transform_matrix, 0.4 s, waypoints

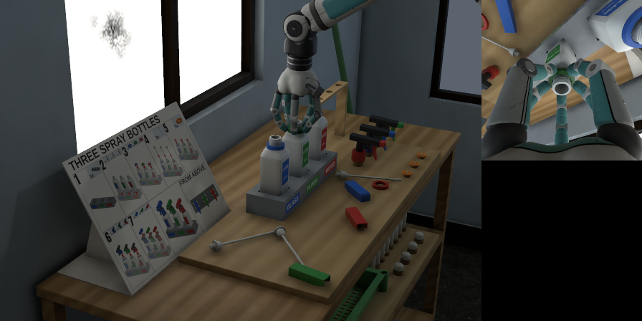R 676 -18 195, 2 -1 -100, 100 -3 2, 37, tips 0 -26 147, 25 -8 146, 16 22 147, -16 22 147, -26 -8 147. Base. Camera -51 1645 882, 43 -81 -40, -88 -47 1
matrix: 0.030 0.999 0.018 0.676 1.000 -0.030 -0.007 -0.018 -0.006 0.019 -1.000 0.195; gripper: 0.037; thumb: 0.000 -0.026 0.147; index: 0.025 -0.008 0.146; middle: 0.016 0.022 0.147; ring: -0.016 0.022 0.147; little: -0.026 -0.008 0.147
base: 0.000 0.000 0.000

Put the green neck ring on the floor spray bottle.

matrix: 0.036 0.999 0.010 0.676 0.999 -0.036 0.000 -0.018 0.000 0.010 -1.000 0.195; gripper: 0.036; index: 0.025 -0.007 0.146; little: -0.026 -0.009 0.147
base: 0.000 -0.001 0.000
